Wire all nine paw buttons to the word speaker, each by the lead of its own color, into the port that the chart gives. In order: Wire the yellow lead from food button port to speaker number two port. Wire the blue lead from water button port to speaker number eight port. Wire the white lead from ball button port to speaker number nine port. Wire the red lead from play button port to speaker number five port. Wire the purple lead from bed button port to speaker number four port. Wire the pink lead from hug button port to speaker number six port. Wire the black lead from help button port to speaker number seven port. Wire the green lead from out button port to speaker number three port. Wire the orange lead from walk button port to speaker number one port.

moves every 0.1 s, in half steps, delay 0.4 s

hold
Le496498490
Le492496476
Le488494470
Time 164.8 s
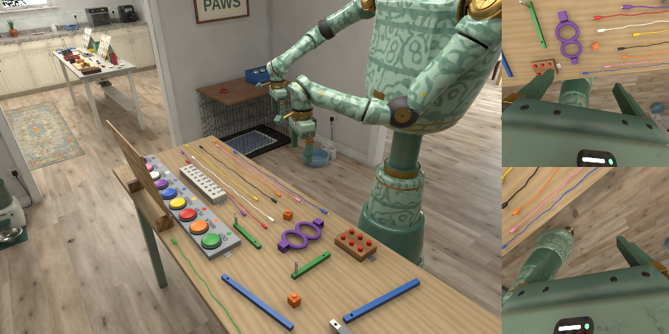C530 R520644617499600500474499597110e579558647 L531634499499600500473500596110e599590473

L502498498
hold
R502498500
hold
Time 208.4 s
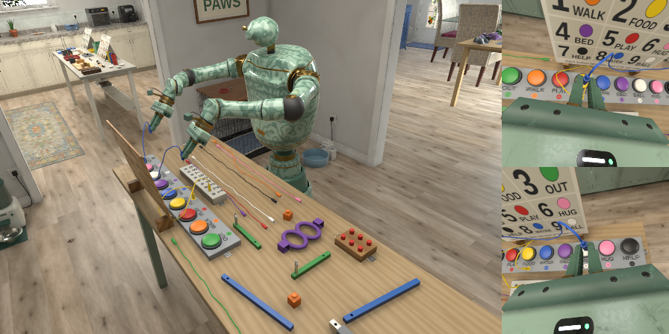C530 R374646598448571453433500574010e406617695 L421646533438571467454500589011e526606535

R586560520500492500500e498530522 L508560542500502500500
R586562526500492500500 L512558538500504500500
R586562526500492500500 L512558538
R580562524500494498500 L512564538500502500500
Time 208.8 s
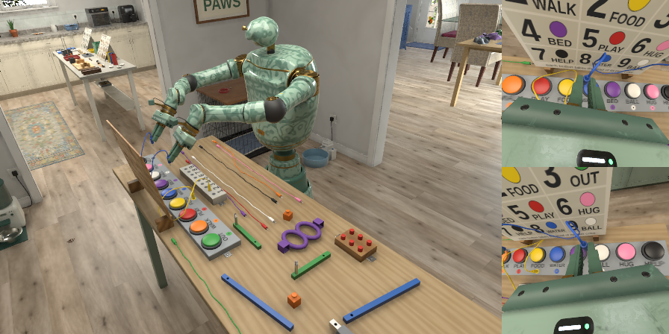C530 R382653584449571450430500572010e410621683 L407655541437571468454500589011e512610541

R572564522502494498500 L512572538e494536512
R556568516502494500500 L510574532500502500500e494538514
R540566510 L508570524e496540514
R524552508500498500500 L506554514e498532510
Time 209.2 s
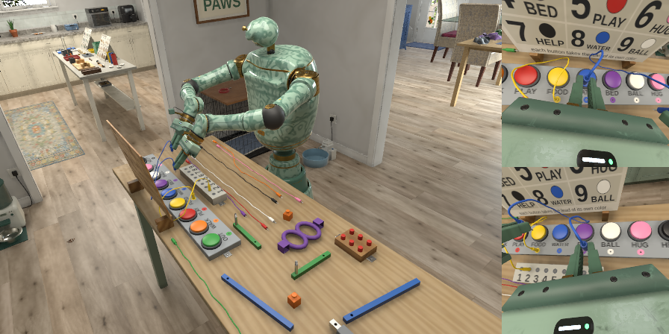C530 R403668589452570447426500567010e411631689 L409670551436571469456500590011e511620543

R514536506 L504536506e498520506
R508520504 L502520504
R504510502 L500510504
hold
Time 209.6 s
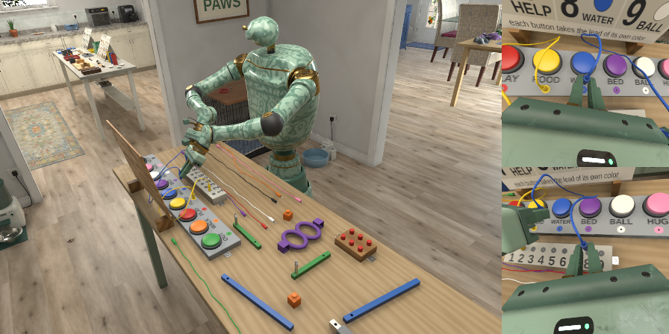C530 R413681592454571446424500565010e413637689 L411684556436571470457500590011e510626545

R500500500 L502500500
hold
hold
hold
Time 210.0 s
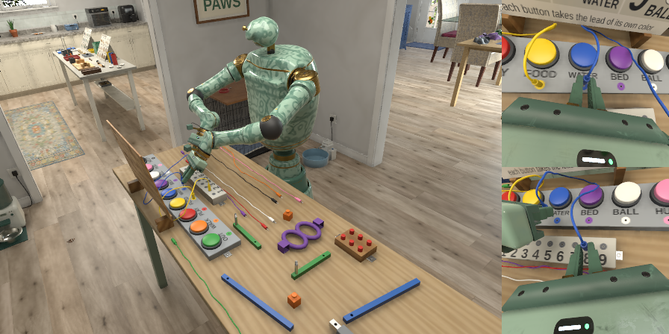C530 R415687593455571446423500564010e414641690 L411690558436571470457500590011e509629547

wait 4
R496504496 L500500502
R490508492 L500504502
R488508490 L500506502
R490508490 L500506502
R494510494 L500508502
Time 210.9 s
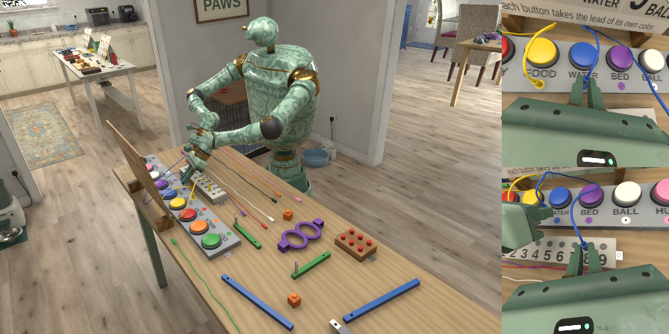C530 R415687593455571446423500564010e414641689 L411690557436571470457500590011e510629546

R498512500 L500512502
R500514502 L500514502
R500514502 L500512502
R502516500 L502514500
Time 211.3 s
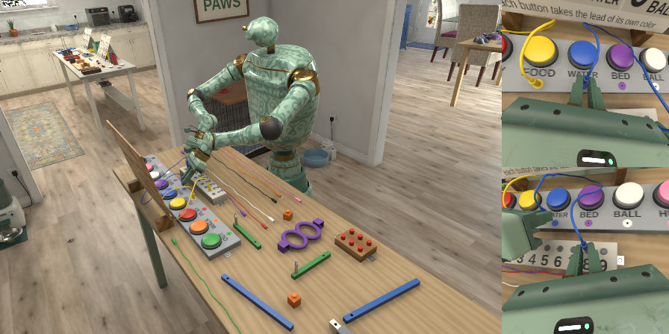C530 R412690590455571446423500564010e415641688 L411692558436571470457500590011e509630547

R502520500e502502498 L502520500
R500524500 L500524500
R500522500 L500522500
hold
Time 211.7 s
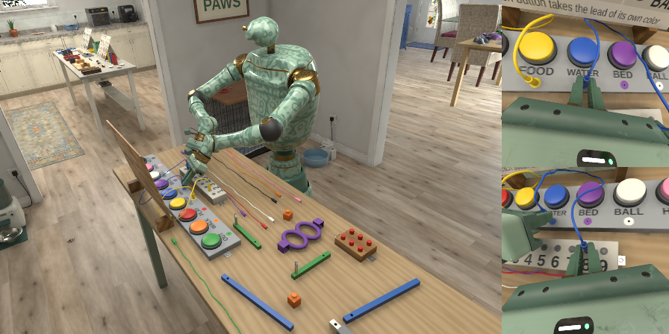C530 R412692590454570446423500564010e415642688 L411694558436571470457500590011e509632548

L500514498
R502512500
hold
hold
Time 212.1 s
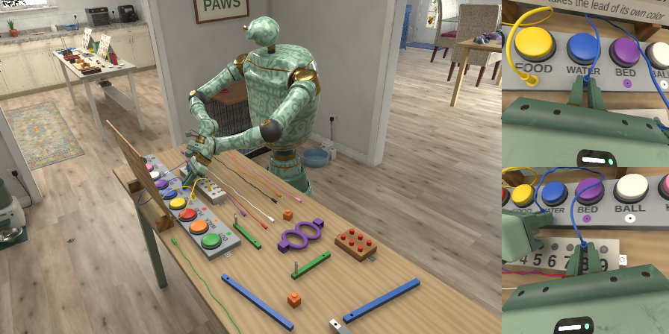C530 R412695591454570445423499564011e416643688 L411697558435570469457500590011e509634549

R502504500 L502506500
R502500500502498496514 L502500500502500498514
R502498500502500498510 L502498500502500498510
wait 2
R502496502 L502498502
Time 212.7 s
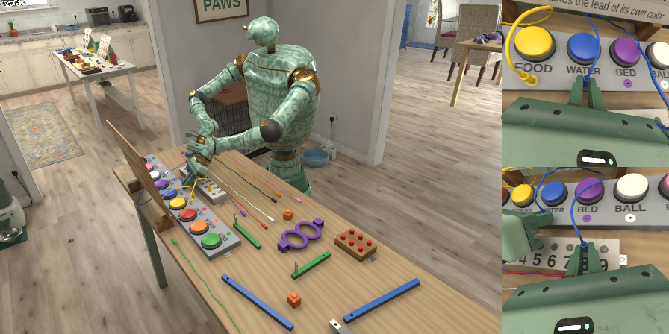C530 R412695591454570445423500564011e416643688 L411697558435570469457500590011e509634549

R508488510 L512488506
R516474520 L524474510
R524448528 L534446516e520470476
R526430534502498500500 L542426516498502498500e524454470
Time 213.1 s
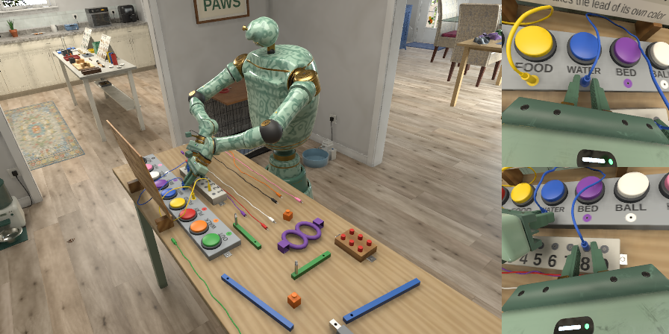C530 R412695591454571446423500564021e416643688 L411697558436571470457499590021e509634548

R522434538512492500500 L554432502496508488500
R514450538522486498503 L562450488496514478503
R506472532528484498500 L560472474494516472500
R500492528530482500500 L556492468492518470500
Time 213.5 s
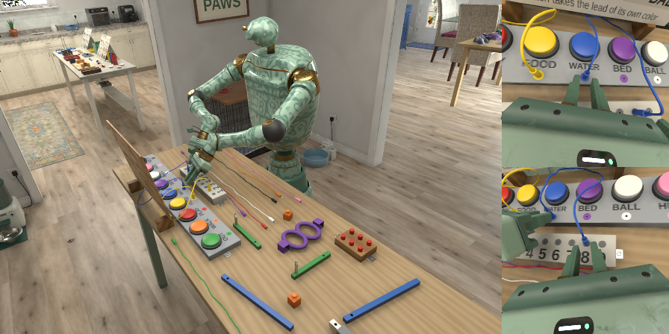C530 R416687595454571446423500564021e413640692 L417689561436571470457500591021e514628543

R496504526532482500500 L556502466492520470500
R496506526532482498500 L554504466494520470500
R496506526532482498500 L554504464494520468500
R496506526530482498503 L556504462494520468503
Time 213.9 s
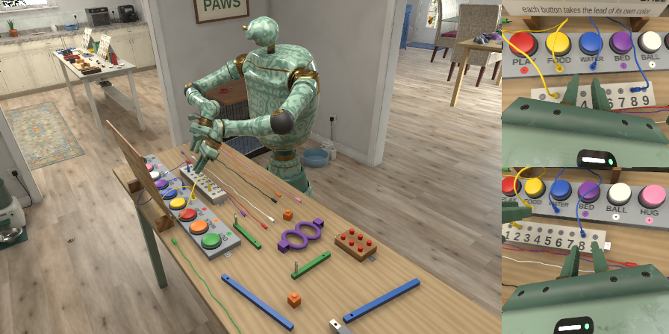C530 R419678602459578452418492557024e410633694 L428680558443577473466508594024e520620538

R496506524530482500500 L556502462492520468500
R494506526532482500500 L554502464492520470500
R494506526532482498500 L554502464494518470500
R494504526530482498500 L556504464494518470500
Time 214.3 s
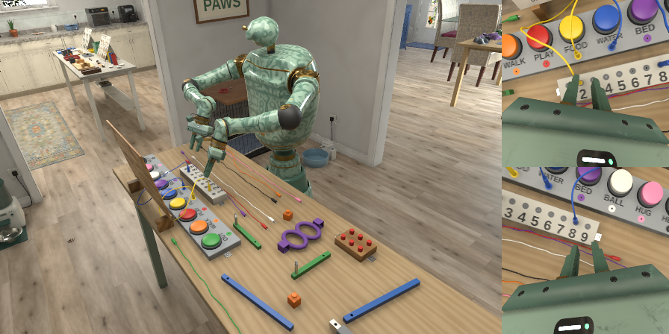C530 R418679608466588466411481541024e409628693 L439680551458587475484519597024e526614535

R494504526530482500500 L556502462492520470500e512480496
R494502526530482500500 L554502462492520468500
R494502526530482500503 L554500462492518468503
R492502526530482500500 L554500462492518470500
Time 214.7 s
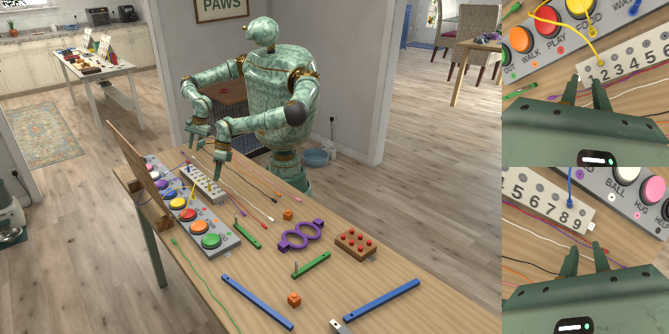C530 R416680613470594483406474523027e408623690 L451681543474593475503526596027e531610533

R494504526530482498500 L554500462492520470500
R492502526530482498500 L556500462492520470500
R492502526530482500500 L554500462492518470500
R494504526530482500500 L554502462492518470500
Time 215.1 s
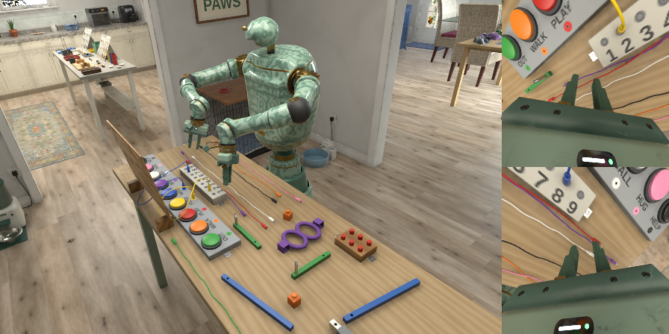C530 R415682620472596503404472501030e409619686 L465682533494596471526529592030e535607532

R494506526530482500500 L554504462492520470500
R492508526532482500503 L554506462492520470503
R492512526530482500500 L552508462492518470500
R492514526530482500500 L552512462492518470500
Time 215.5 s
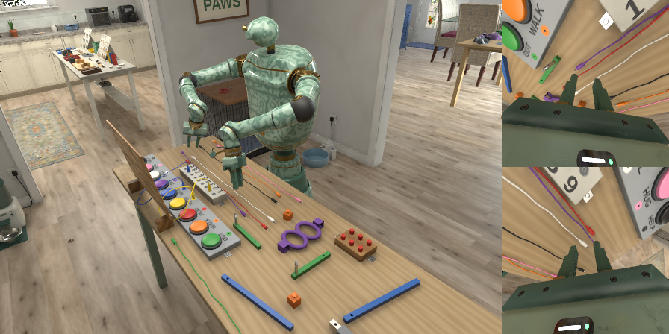C530 R413682625471594521405475481030e410617681 L476682525511593465546526585030e538606531

R492520526530482500500 L552518462492520470500
R492526524530482500500 L554526462492520470500
R492532524530482500500 L552532462494520472500
R492534524528482500500 L550534462494520472500
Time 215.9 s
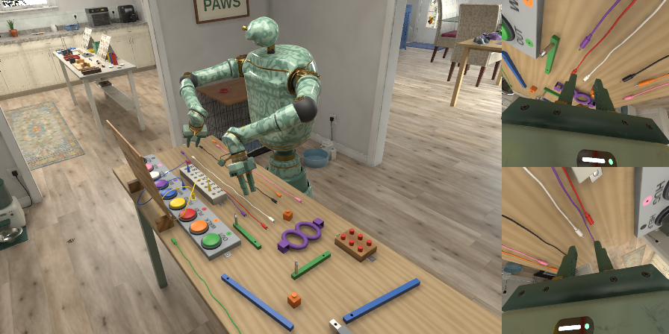C530 R411685631468587538409482463033e412617676 L488684516526587457563519575033e540607531

R492528520524486500500 L542530470494516476500
R494522514518490500500 L532522480494512482500
R498512508510494500500 L516510490
hold
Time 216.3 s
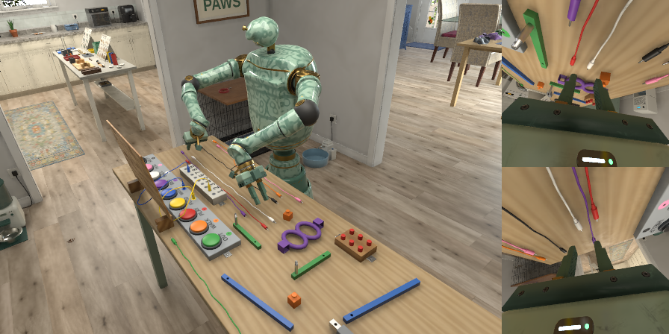C530 R410690636463578550414492450033e414620672 L498689508536578449575508566033e541610531

hold
hold
hold
hold
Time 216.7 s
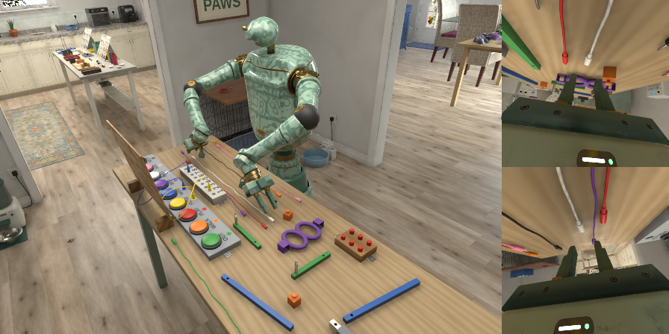C530 R408695639459570558418500442033e416624670 L505695503541571443581500558033e541614531

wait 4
L500500500
hold
hold
L500498502
R500504502500500500485 L500502502500500498490
R500524500 L500524498
R502544500 L500546496
R504548500 L500548498
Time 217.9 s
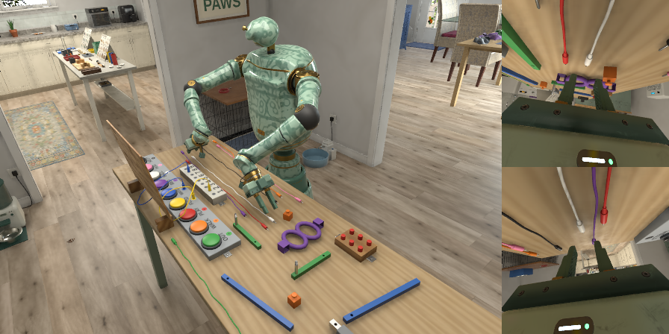C530 R408695639459570558419500442033e416624670 L505695503541571443581500559033e541614531

R504536500 L500536500
R502518500 L500518500
hold
hold
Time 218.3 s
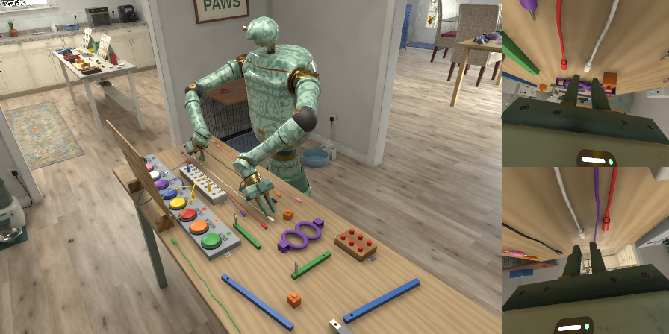C530 R408700639459570558418500442018e418628669 L504700503542571443581499559023e539617532

L502500502
R502500500498500498482 L502500502500502500477
hold
R500500502500500500500
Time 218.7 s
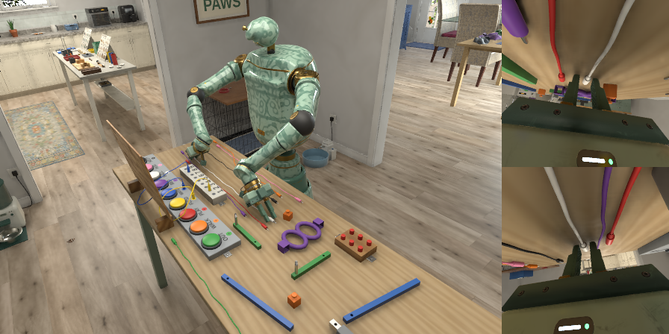C530 R409705639459570558419500442018e419632669 L504705502542571443581499559023e537620533

hold
L500500500
hold
hold
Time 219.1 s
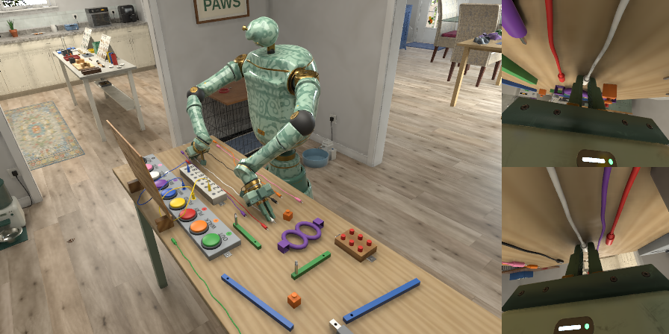C530 R409705639459571557419500442011e419632669 L504705503541571442582499558011e538620532

R504470496498502500500 L496470506500498504500
R506440490494504500500 L490442512500496506500
R506428486484510502500 L484430516504488516500
R504432488474518502500 L480432518506482524500
R500436486470522502500e474454532 L478436520506478530500
R500440486470522502500 L476440520508478530500
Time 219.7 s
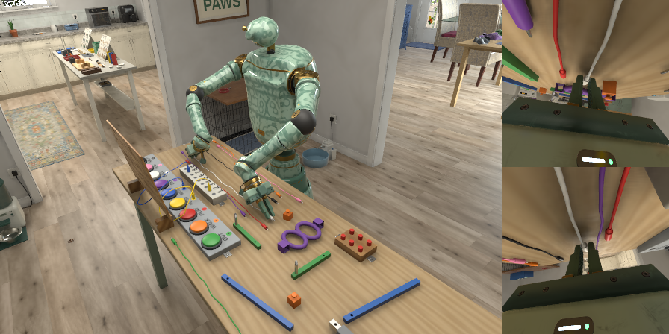C530 R409701638459572557418499443011e418630669 L504701503540571443581501559011e539619532

R500444486470520502500 L476442518508478530500
R500444486470520502500 L476440518508478530500
R500444488472520502500 L476440518506478530500
R500442488472520502500 L476440518506478532500
